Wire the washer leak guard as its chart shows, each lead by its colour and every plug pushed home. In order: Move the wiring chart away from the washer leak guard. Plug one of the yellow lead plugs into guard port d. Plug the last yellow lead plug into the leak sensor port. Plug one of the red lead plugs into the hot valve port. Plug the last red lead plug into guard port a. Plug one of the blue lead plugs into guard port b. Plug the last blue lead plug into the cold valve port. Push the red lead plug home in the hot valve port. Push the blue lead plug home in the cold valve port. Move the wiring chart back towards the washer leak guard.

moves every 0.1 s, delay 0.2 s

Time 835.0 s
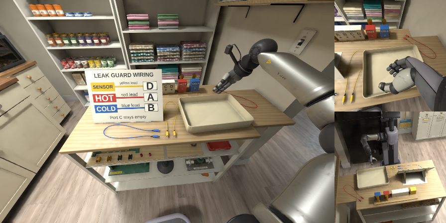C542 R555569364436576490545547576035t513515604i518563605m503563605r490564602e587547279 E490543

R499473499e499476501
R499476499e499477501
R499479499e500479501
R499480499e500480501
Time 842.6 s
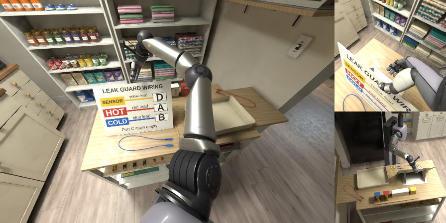C549 R451585383465577446474547584035t513515604i518563605m503563605r490564602e525554333 E442549

R496520485
R497512491
hold
hold
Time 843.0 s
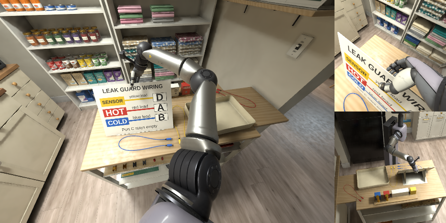C549 R450594377465577446474547584035t513515604i518563605m503563605r490564602e530558334 E442549

hold
hold
Rt500505500i500495500m500494500r500495500
hold
Rt500505500i500495500m500494500r500495500
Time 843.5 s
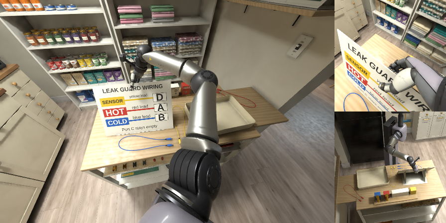C549 R449595376465577446474547584035t513515604i518563605m503563605r490563602e531559334 E442549

Rt500504500i500495500m500494500r500495500
Rt500503500i500495500m500494500r500495500
Rt500504500i500495500m500494500r500495500
Rt500504500i500494500m500494500r500495500
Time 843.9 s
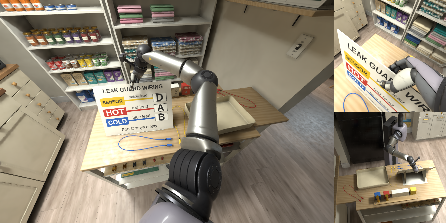C549 R449595376465577446474547584020t513522604i518555605m503554606r490555602e531559334 E442549

Rt500504500i500494500m500494500r500495500
Rt500504500i500494500m500494500r500495500
Rt500504500i500494500m500494500r500495500
Rt500504500i500494499m500495499r500495500
